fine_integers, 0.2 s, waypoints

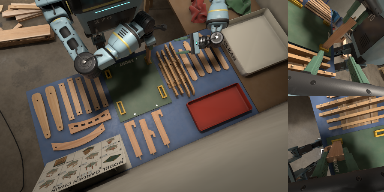R 287 136 204, 0 17 -98, 100 0 0, 35. L 334 291 165, -36 -87 -35, -87 17 46, 60. Base. Camera 782 -126 1112, -25 13 -96, 38 93 3
28712,13638,20404,-21248,-21344,-1837,3507,33388,29053,16527,14664,-12889,4422,5976,0,0,0

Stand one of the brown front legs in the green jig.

28713,13636,19798,-21245,-21347,-1833,0,33390,29050,16522,14663,-12889,4421,5976,5,-2,0
